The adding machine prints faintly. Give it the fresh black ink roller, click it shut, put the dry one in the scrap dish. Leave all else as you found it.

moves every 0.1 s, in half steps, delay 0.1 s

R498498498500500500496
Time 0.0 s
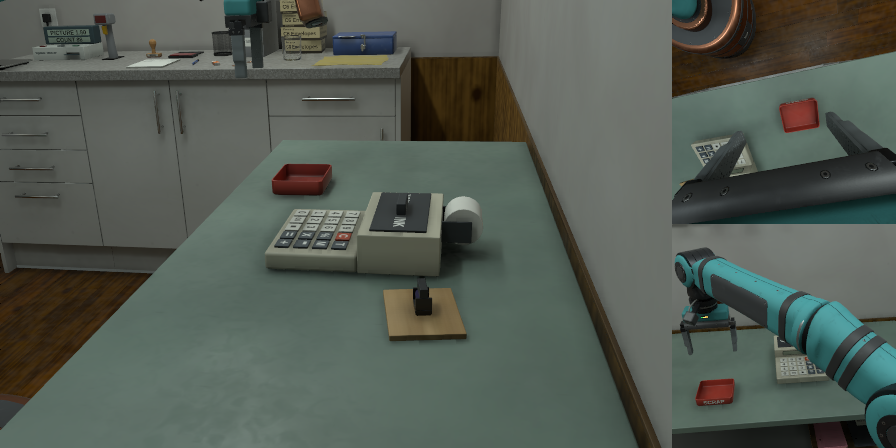C521 R458550565500600500513500599110

R506500487500494500500
R520506471500484500494
R537512449500472500500
R552520431500462500494
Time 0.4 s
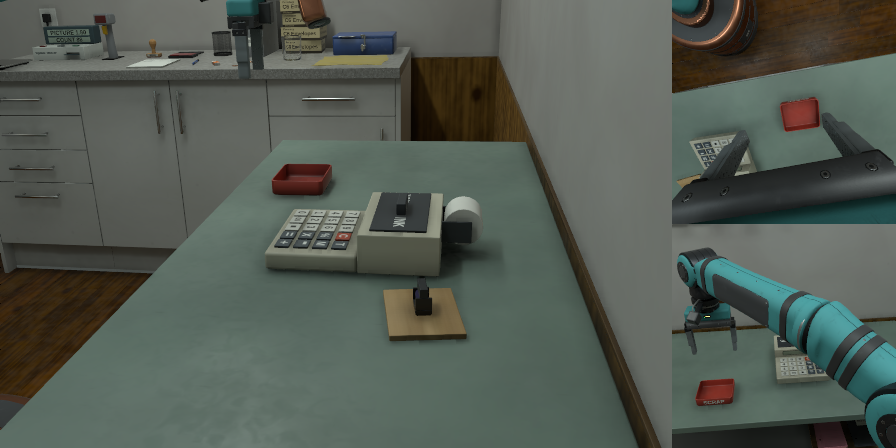C521 R459551563500600500508500600100

R562524418500454500500
R567526412500450500494
R569526411500450498500
R569526409500450498495
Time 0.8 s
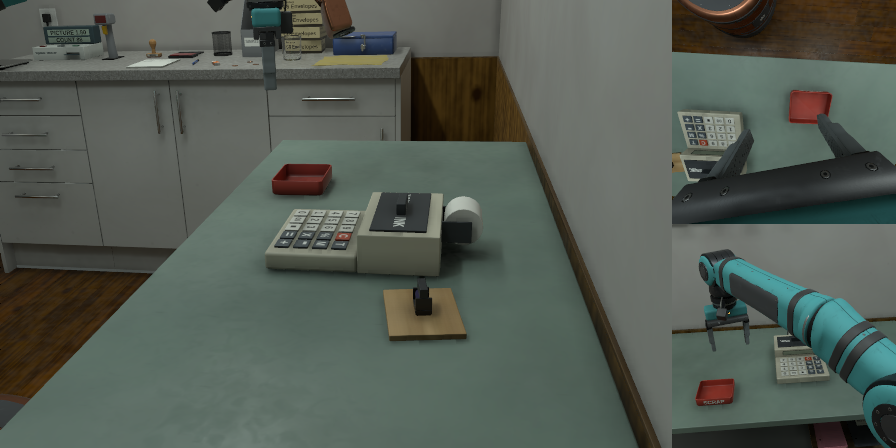C521 R471555549500600500481500598088

R569526409500450498500
R569526409500450500494
R569526409500450500500
R569526409500450500494
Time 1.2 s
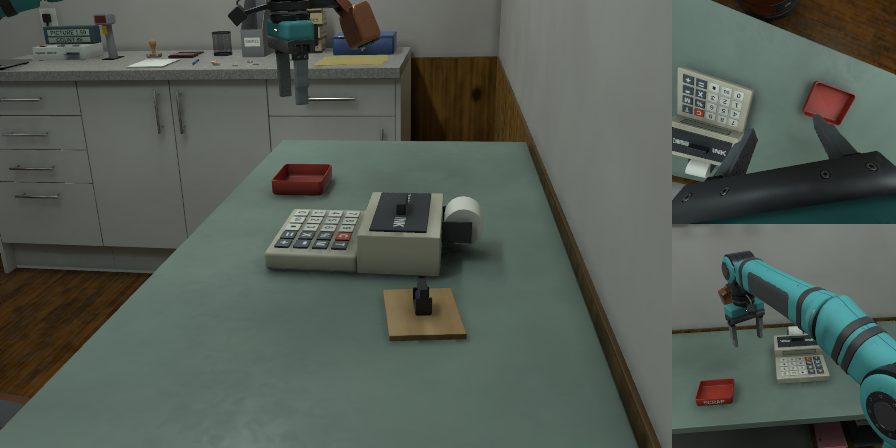C521 R480559537500600500458500591077

R567524408500450500500
R569524409500448498494
R569526411500448498500
R569526411500450498494
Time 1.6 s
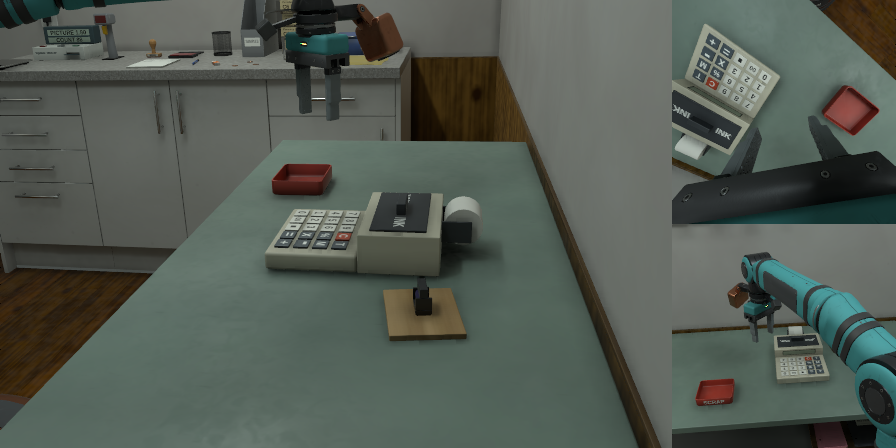C521 R493564522500600501433499574065

R569526411498450500500
R569526409498450500494
R569526409498450500500
R567526408500450500494
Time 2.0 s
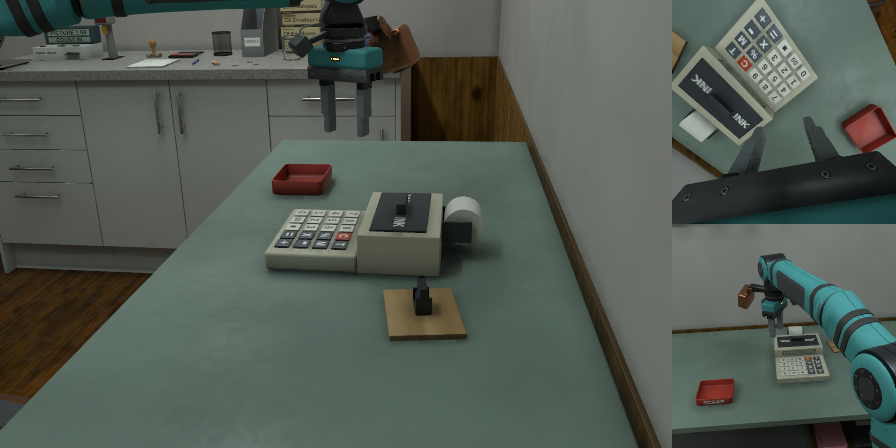C521 R503568510500600500417500556053

R569526409500450500500
R569526411500450500497
R564524418500454500500
R552520429500460498500
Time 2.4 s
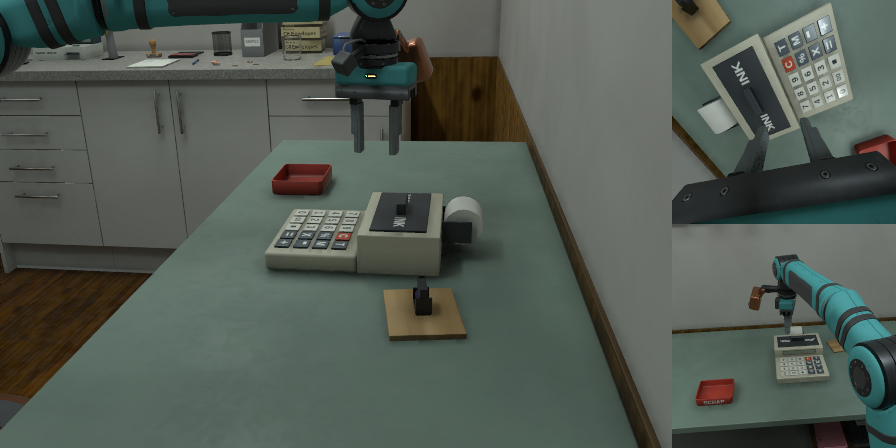C521 R514573496499600500405499532044

R535512448500472498500
R518506470
R508500487
hold
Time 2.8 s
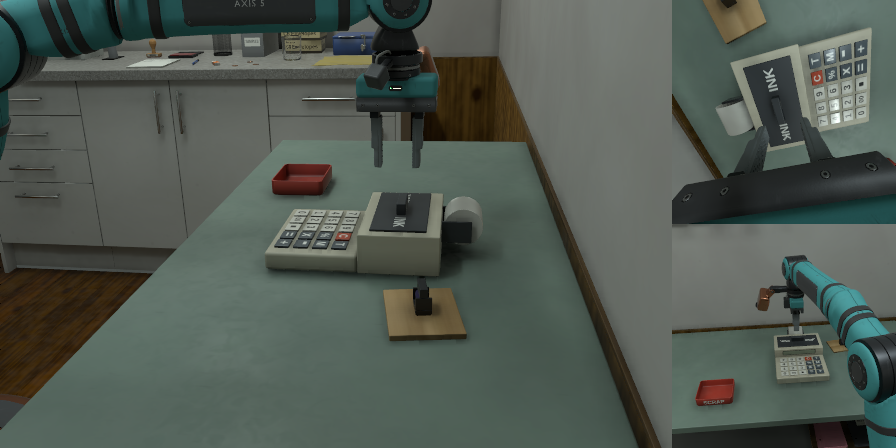C521 R520575489500600501401500517044

hold
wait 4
R496496499
R496494499
R496494499500498500500
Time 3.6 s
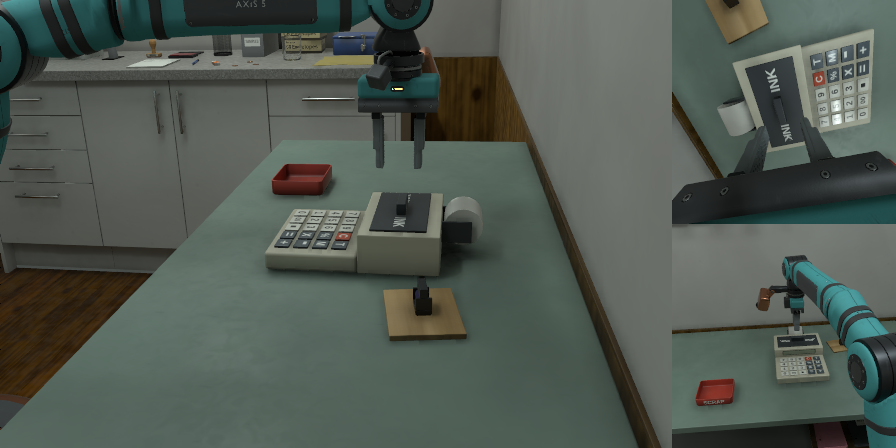C521 R520575488500600500401500517044

hold
hold
hold
R501518492
R504540488
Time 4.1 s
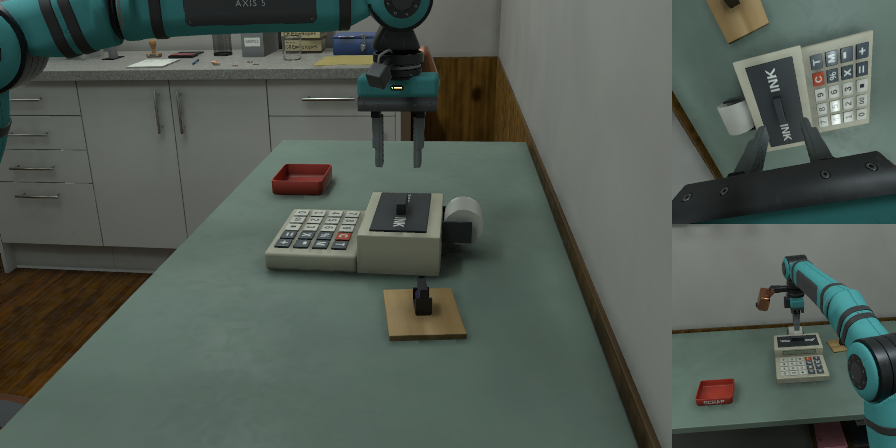C521 R520575488500600500401500516044

R504568484
R504580488
R501574492
R499558496
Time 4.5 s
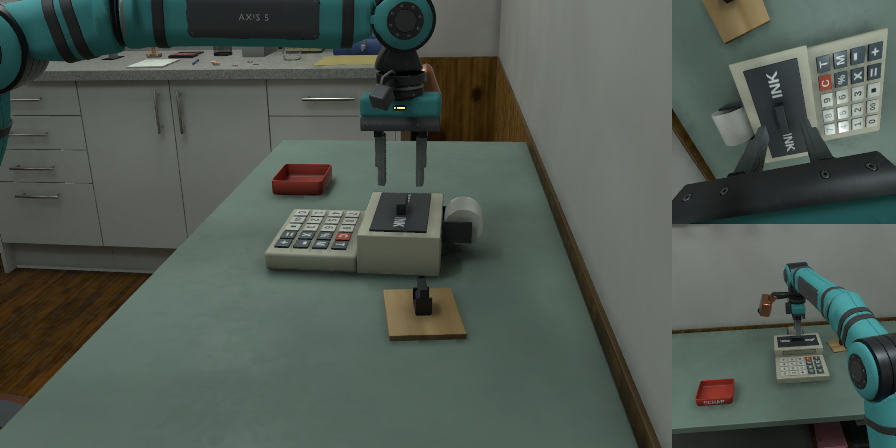C521 R521585487500600500401500516044

R498534498
hold
hold
R498500500500500500460
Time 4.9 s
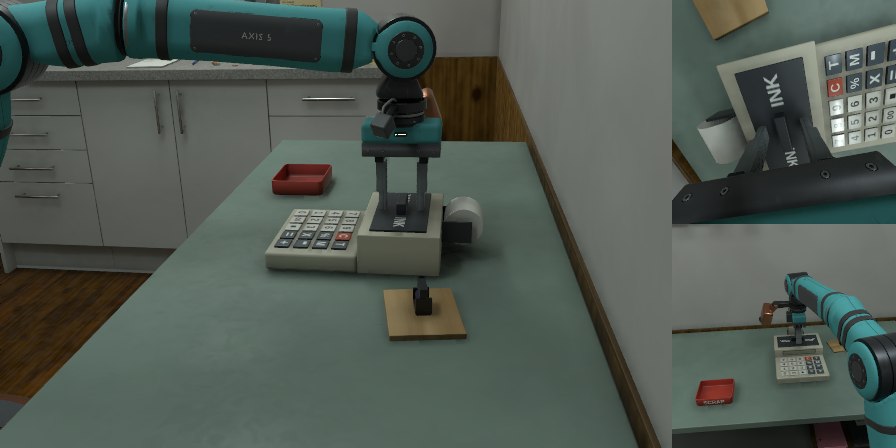C521 R521591486500600500401500516044

R498498500500500500460
R498498500500500500464
hold
hold
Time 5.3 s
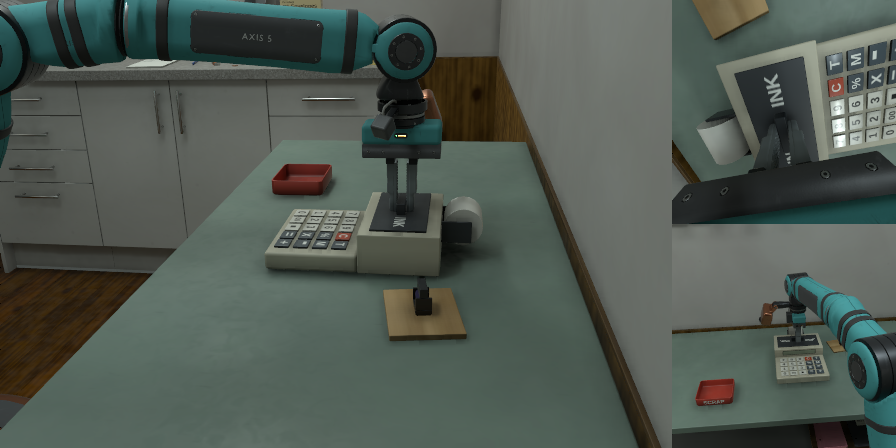C521 R521591486500600500401500516013

hold
R496476499
R496456499
R496438499
R498438500
R500458498
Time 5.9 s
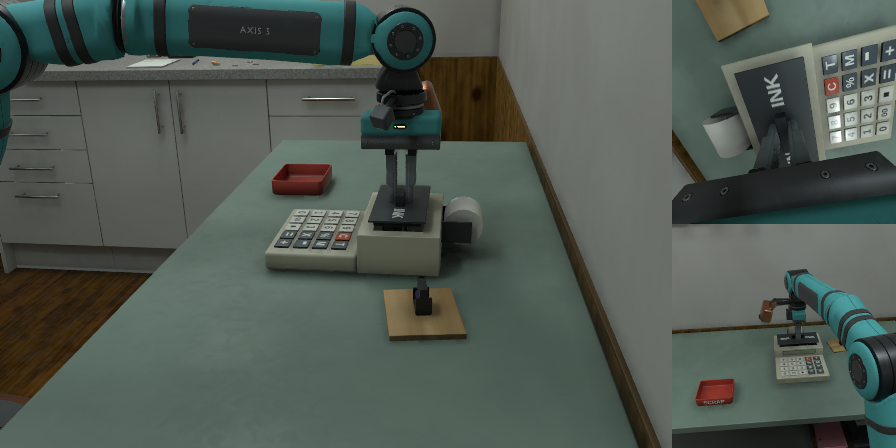C521 R521586486500600500401500516013

hold
hold
hold
hold
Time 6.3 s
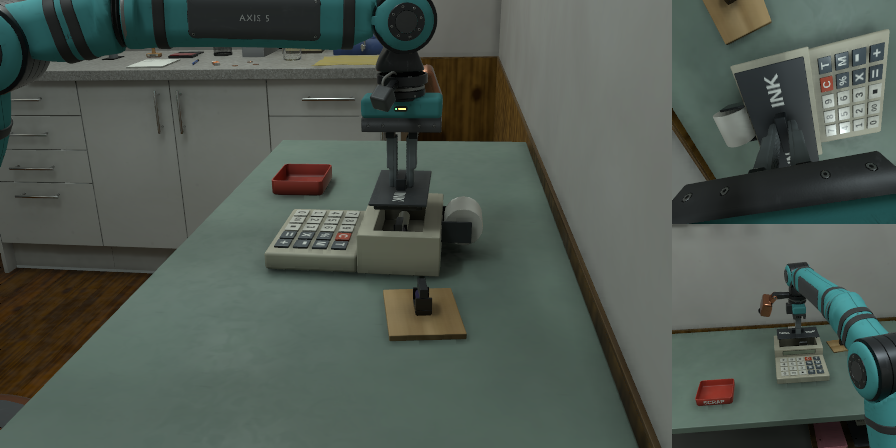C521 R521582486500600500401500516013

R503496521
R512496546
R523496580
R534496606
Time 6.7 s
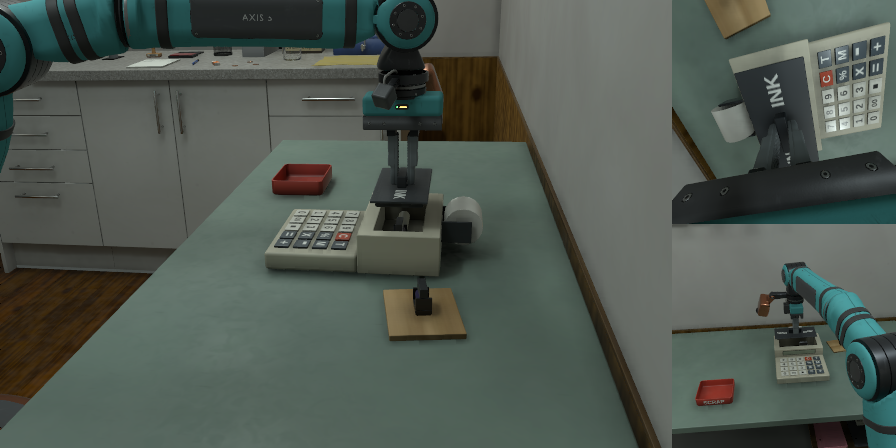C521 R523581492500600500401500516013

R539494625
R542494635
R541494639
R541496639
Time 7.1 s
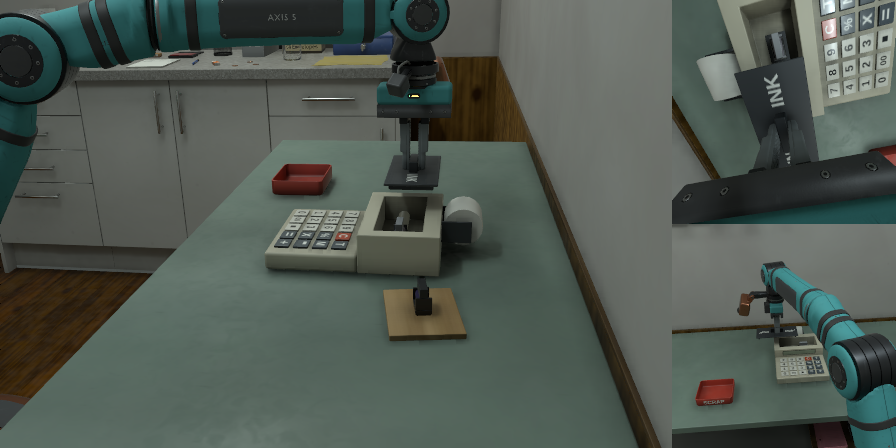C521 R528581509500600500401500516013

R540504635
R539520627
R529556599
R519590565
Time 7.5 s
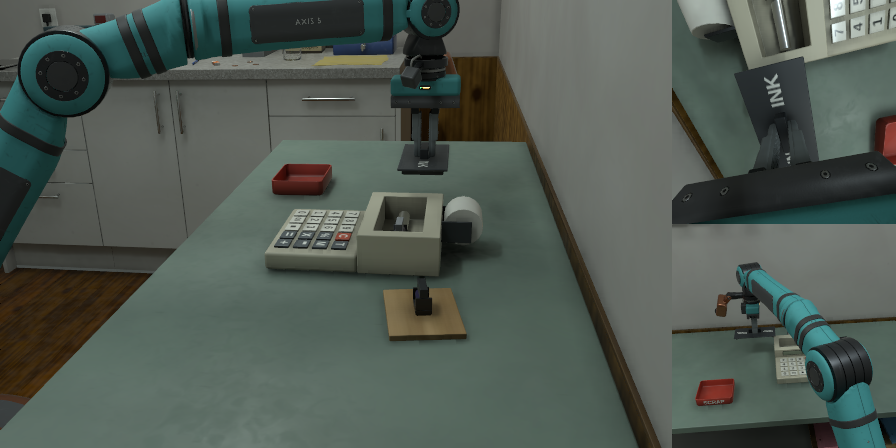C521 R535583530500600500401500516013

R508608531
R502606512
R498584502
R498560500
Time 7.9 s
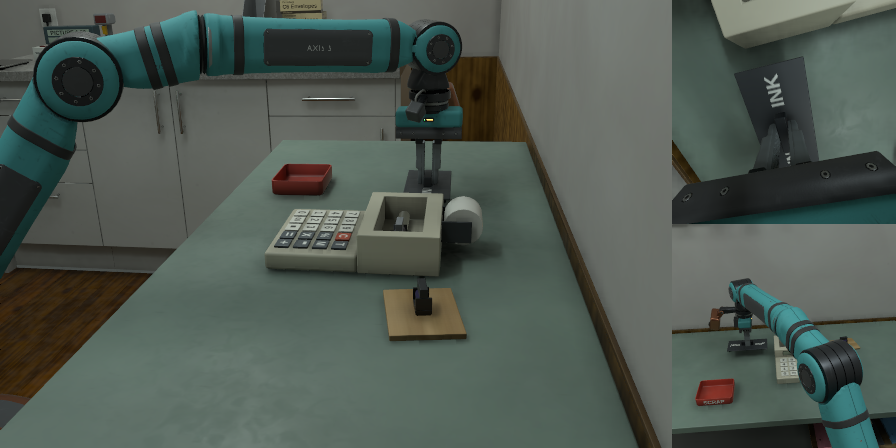C521 R537599536500600500401500516013

R496532497
R498514498500500500527
hold
hold
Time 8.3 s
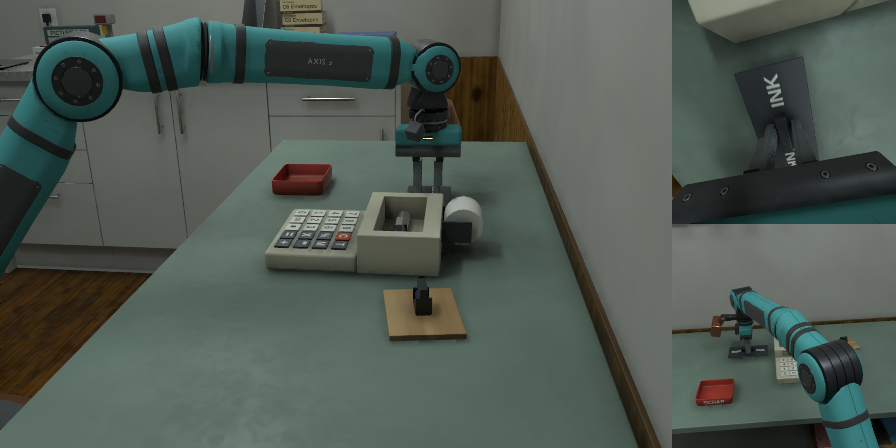C521 R537605536500600500401500516032

hold
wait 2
R498476500
R498452498
R495416493
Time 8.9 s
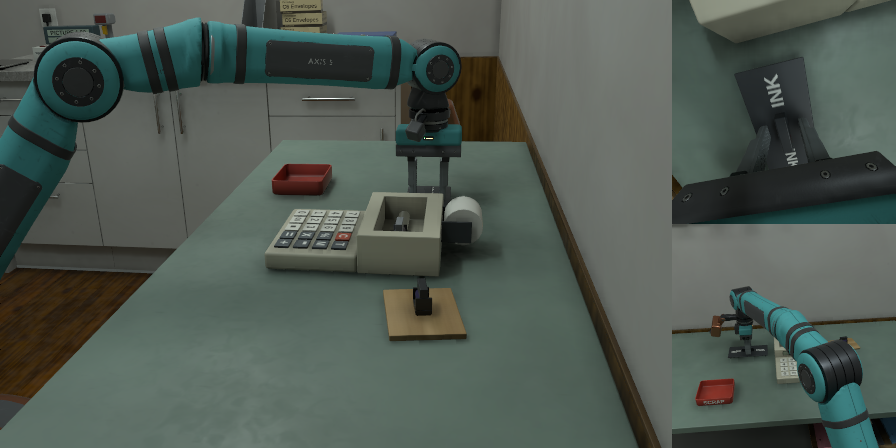C521 R537604536500600500401500516040

R492392483500500500497
R482394453
R473410421
R463442392
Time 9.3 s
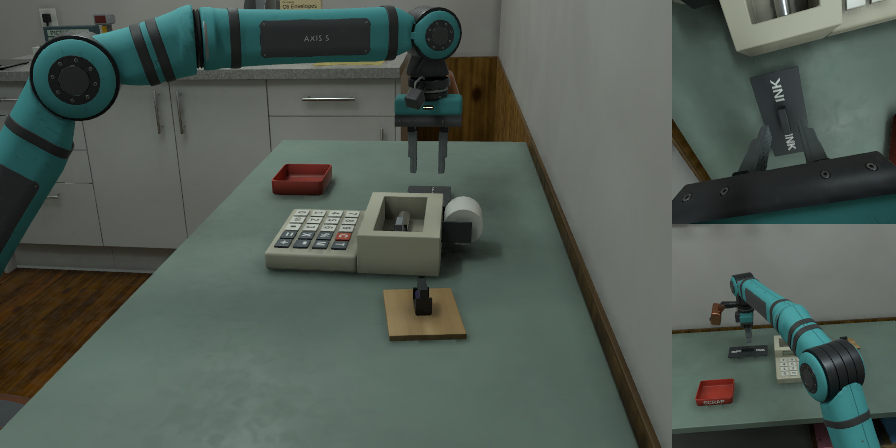C521 R536589532500600500401500516037

R459466373
R456488365
R455494362500502500496
R455496362
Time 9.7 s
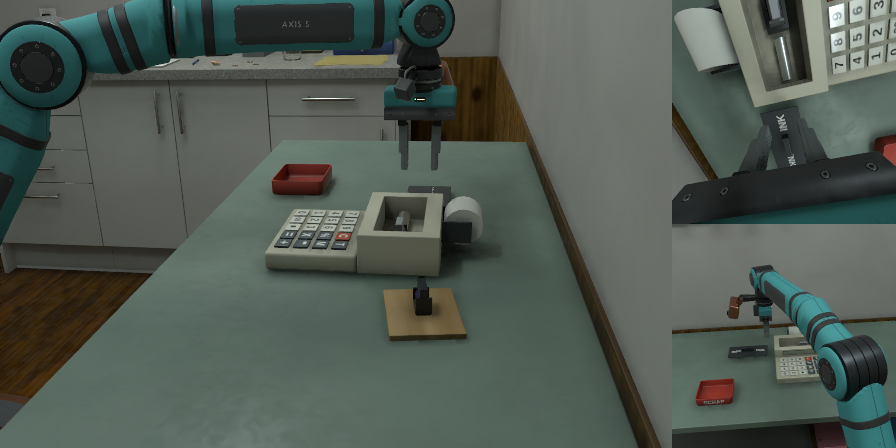C521 R530584514500600500401500516037

R455496362500502500495
R454500364
R457506373498500500500
R464516398
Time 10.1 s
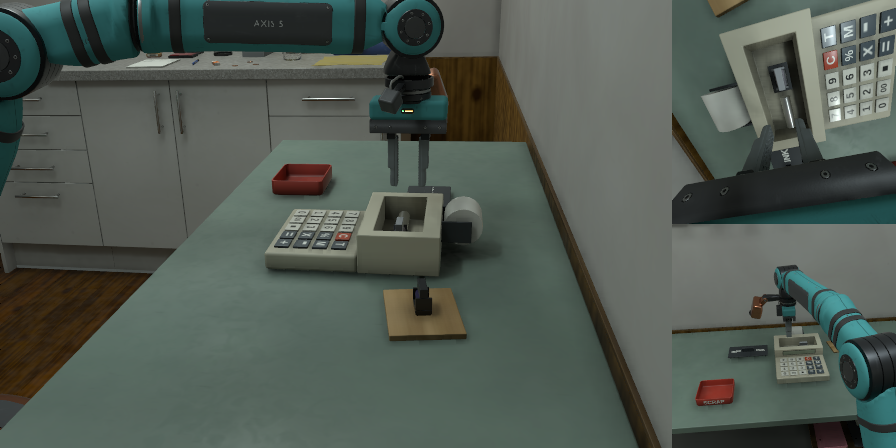C521 R522585490500600500401500517031

R474524426
R486522458
R493514479
hold
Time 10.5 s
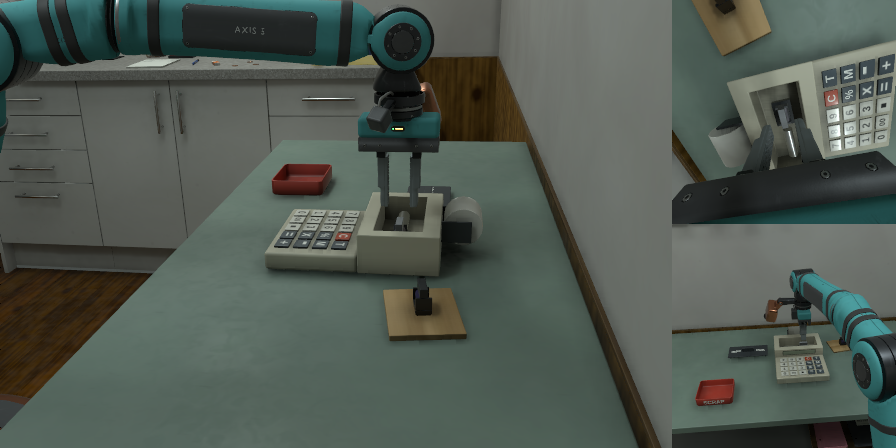C521 R520588481500600500401500516031

hold
hold
hold
R498516500
R498534502
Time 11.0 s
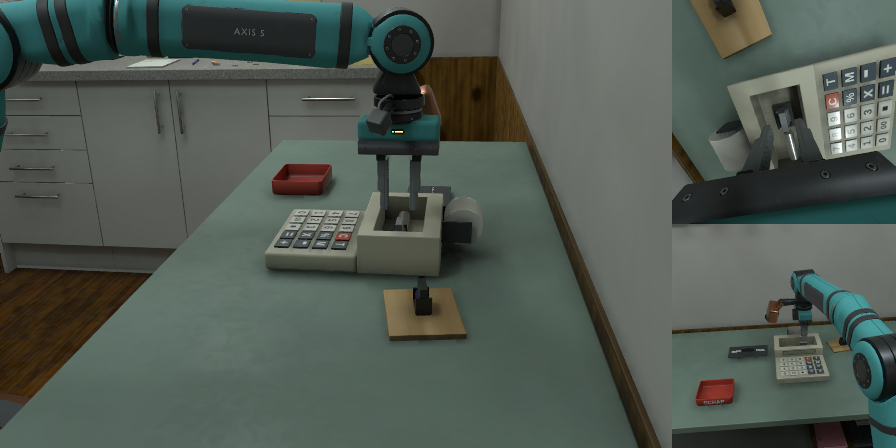C521 R519589480500600500401500517031

R498546502
R500544500
R498528500502500498500
hold
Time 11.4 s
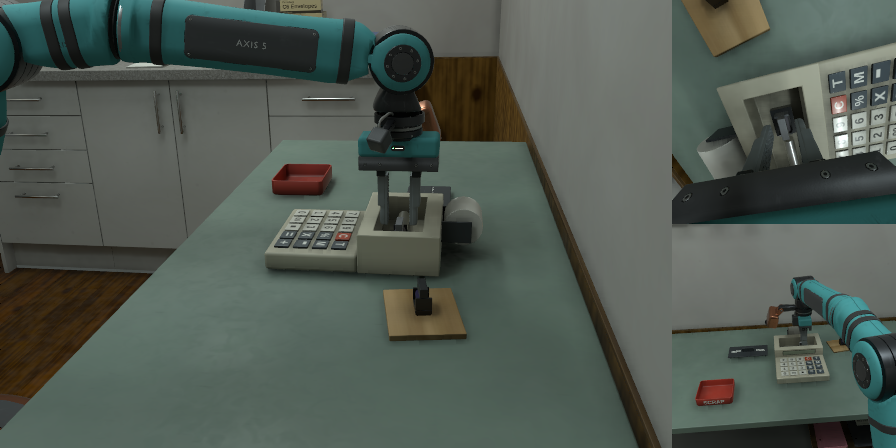C521 R520595481500600499401500517031

hold
R498498500500500500469
hold
hold
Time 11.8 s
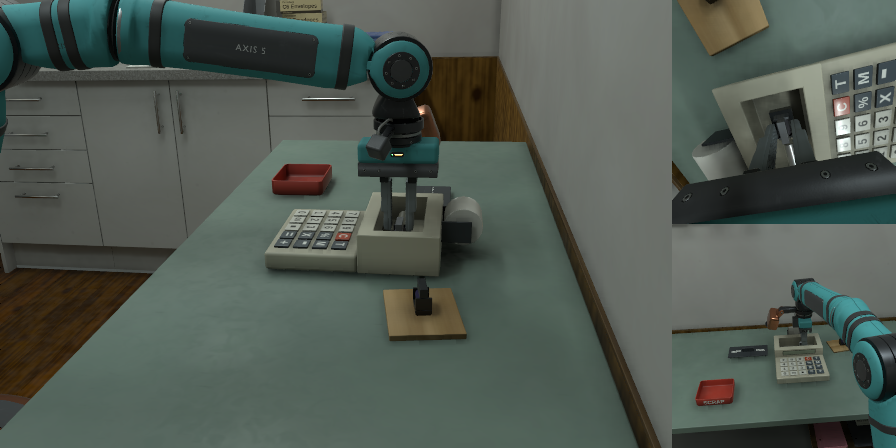C521 R519596481500600500401500517010

hold
hold
hold
R498474500
R497448504
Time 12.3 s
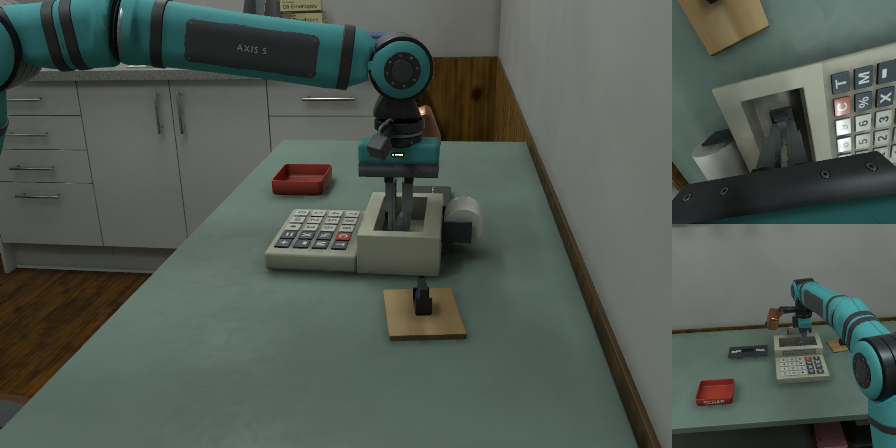C521 R520596481500600500401500517009

R491418523
R481406550
R470424585
R462450614
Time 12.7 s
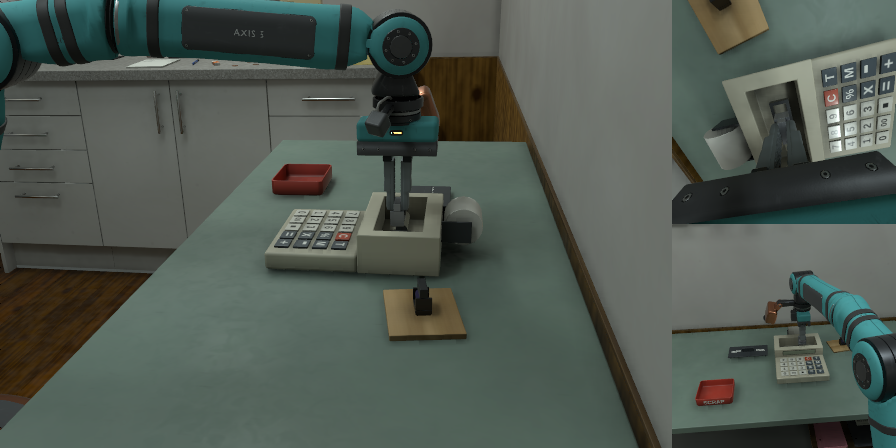C521 R519587483500600500401500517009

R457476633
R454490641
R454498643
R452506639
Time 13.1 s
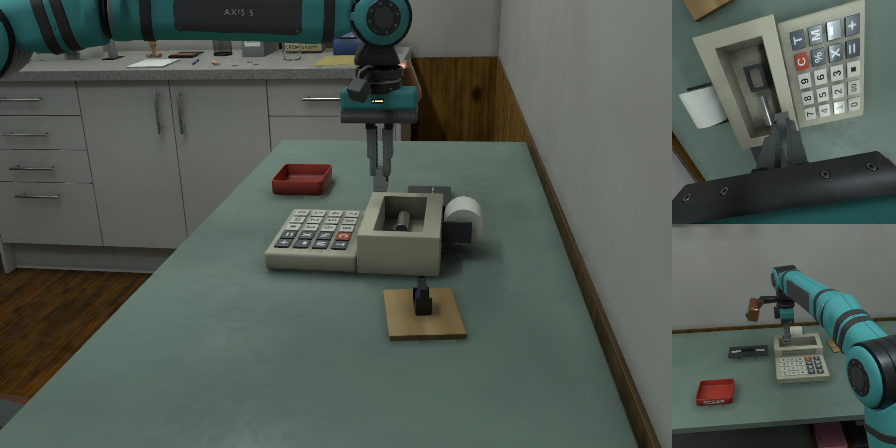C521 R512581505500600499401500517009

R458532625
R465564604
R476592569
R485602538
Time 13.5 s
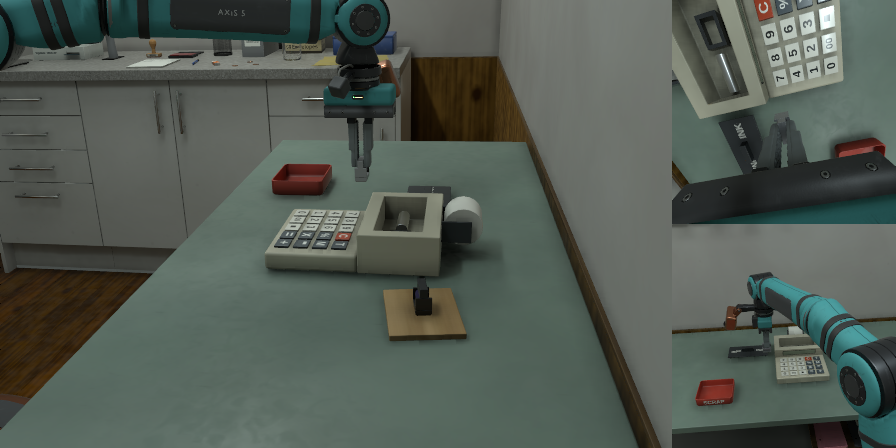C521 R506585522500600499401500517009

R492588513
R495564503
R496536499
R498516500500500498529
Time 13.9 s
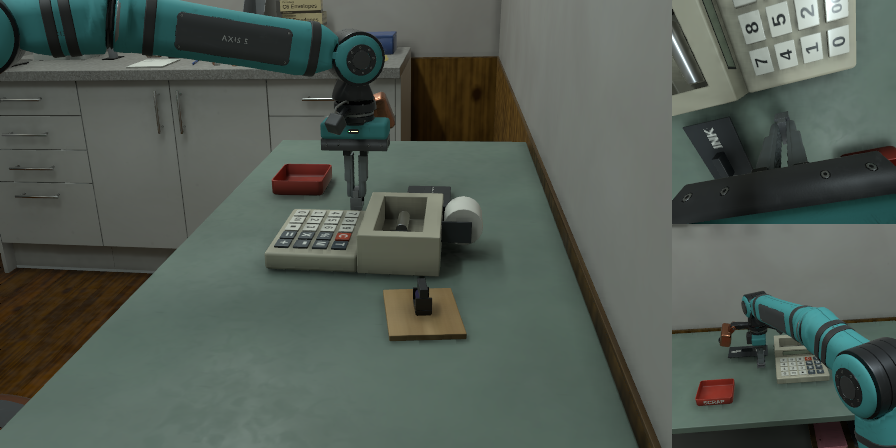C521 R505600527500600500401500517009

hold
R498498498
hold
hold
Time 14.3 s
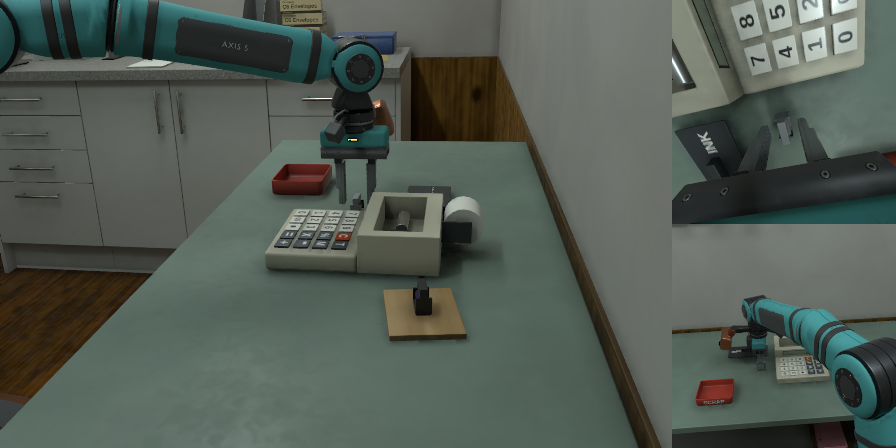C521 R505602527501600500401501517038

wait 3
R498474498
R499448496
R500414486
R502394470500498500500
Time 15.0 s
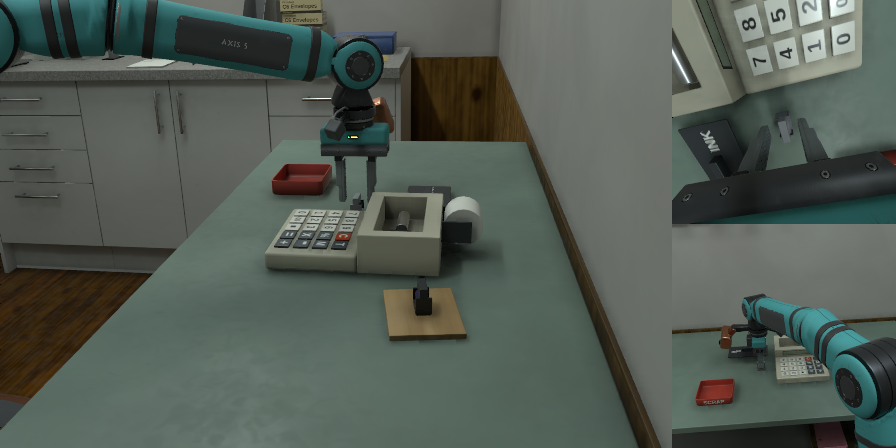C521 R505600527501600500401501517038

R511406435500496500500
R518430402500494500500
R522462372500494502500
R524480360500494502500
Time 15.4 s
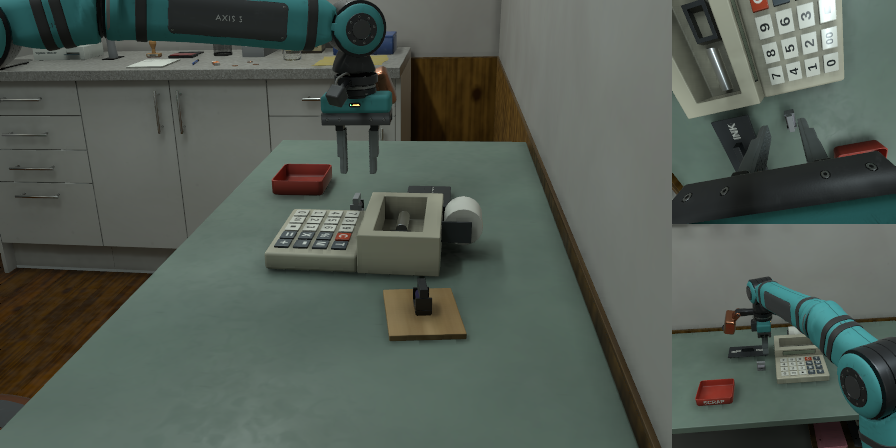C521 R506586520501600500401501515038

R524492354500494500500
R526496354500492500500
R527496352
R527496352500492500500
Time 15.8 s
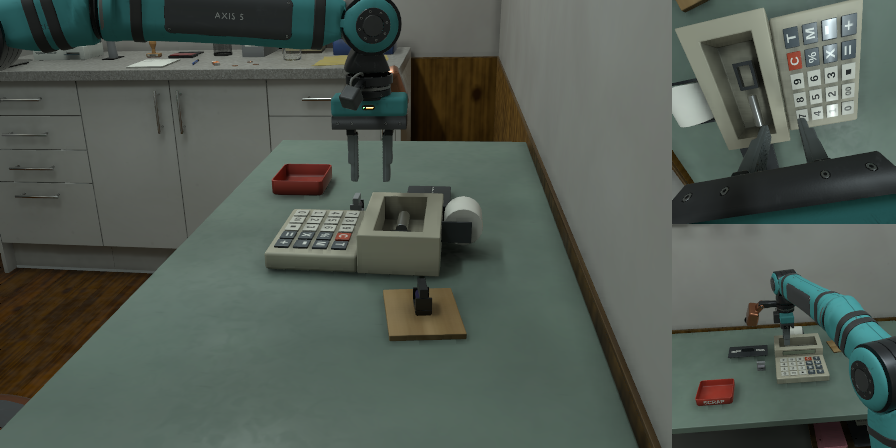C521 R511584495500600501401500511038

R525498352498494500500
R524498354498492500500
R524496354498492500500
R526498354
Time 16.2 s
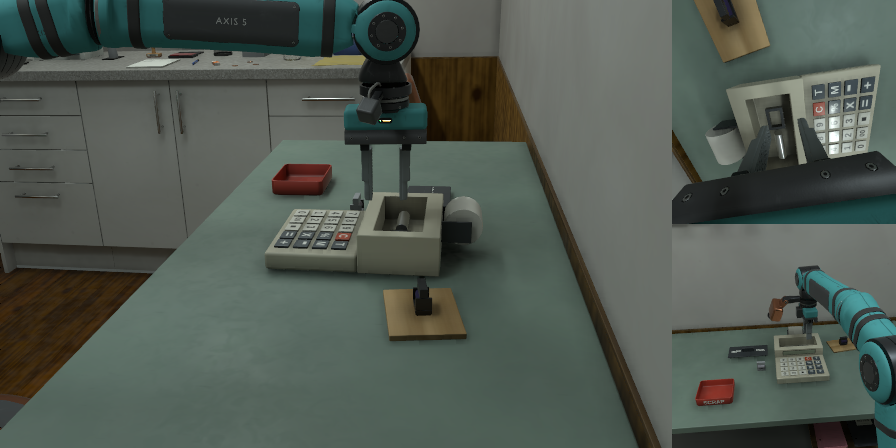C521 R515584475500600501400500507038

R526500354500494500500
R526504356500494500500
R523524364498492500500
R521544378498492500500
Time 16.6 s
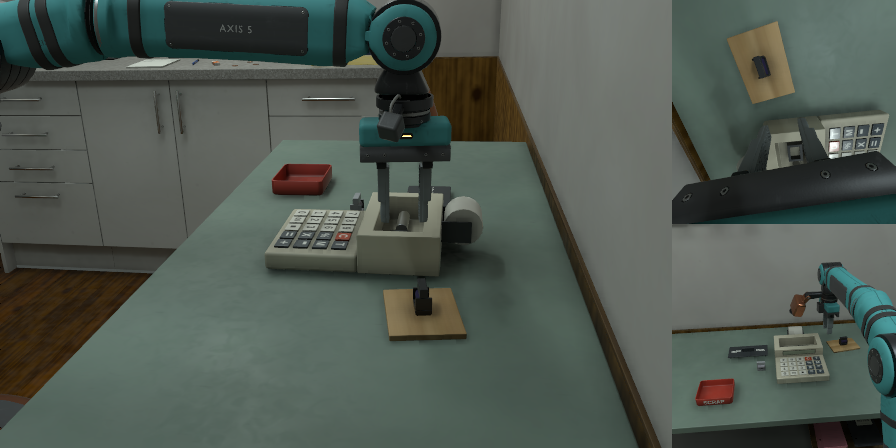C521 R520584453500600501400500504038

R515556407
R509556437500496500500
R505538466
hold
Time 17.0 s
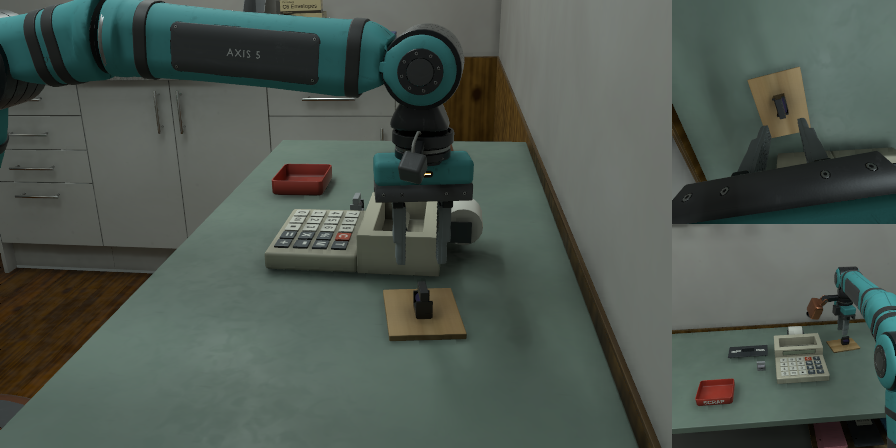C521 R523591436500600501400500500038

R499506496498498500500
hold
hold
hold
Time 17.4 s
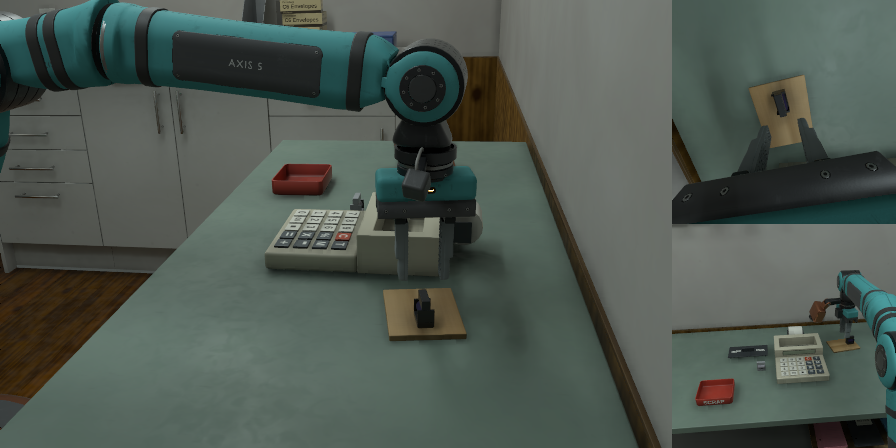C521 R523594434500600500400500499038

hold
hold
R500498502
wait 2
R498498488500498500500
R496500471500496500500
R496510459
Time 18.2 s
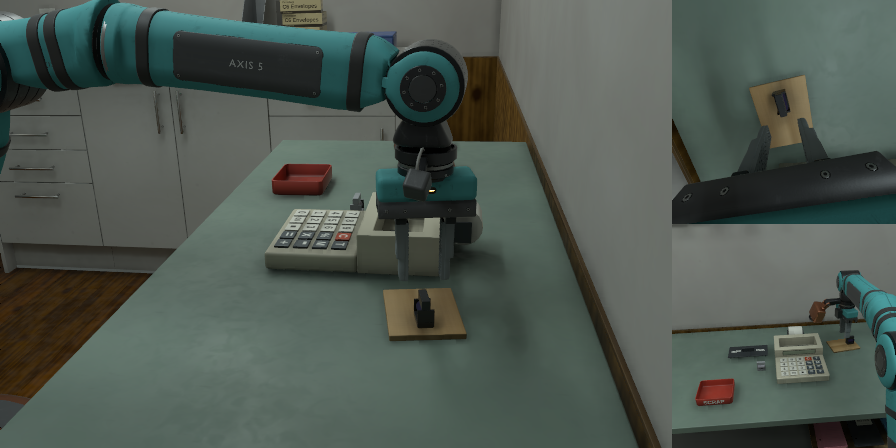C521 R523594434500600500400500499038

R496520459500496498500
R496528471500496498500
R496528485
hold
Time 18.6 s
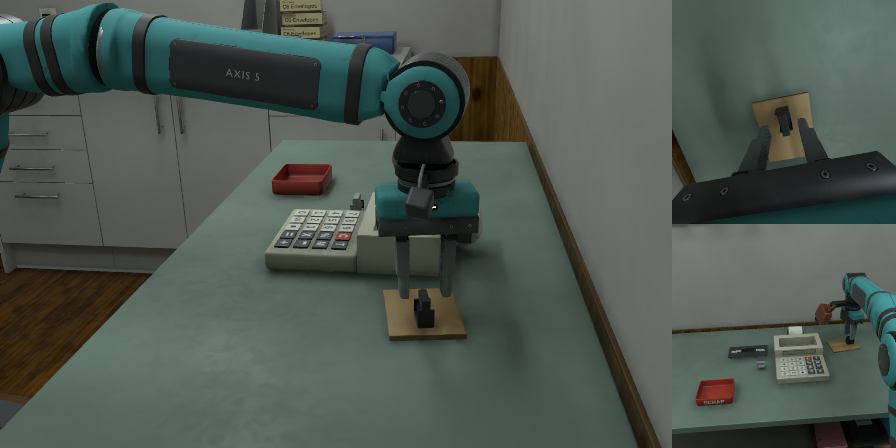C521 R523598428500600500400500496038

R498508500
hold
hold
hold
R500498502500500500462
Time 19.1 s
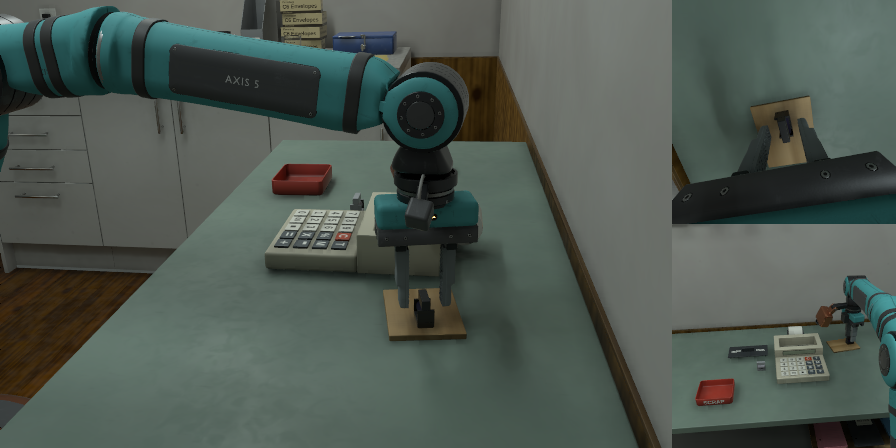C521 R523600428500600500400500496038

hold
hold
hold
hold
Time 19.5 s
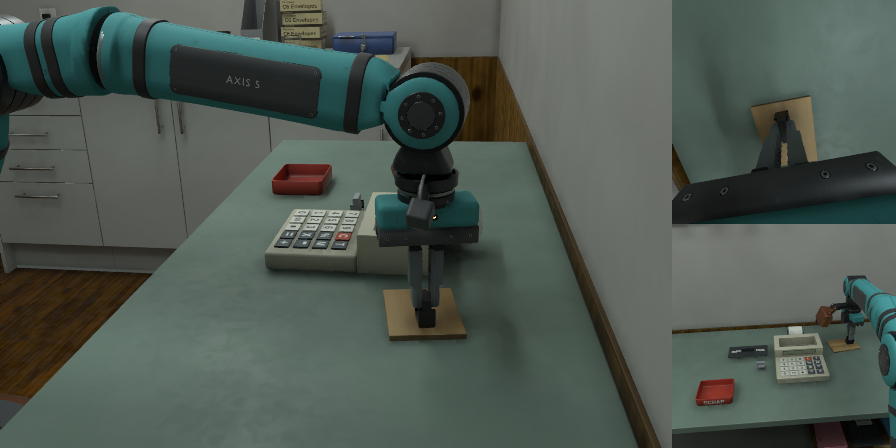C521 R523600428500600500400500496009

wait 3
R498474500
R498446502
R496410512
R496388530500502500500
R495400568500506500500
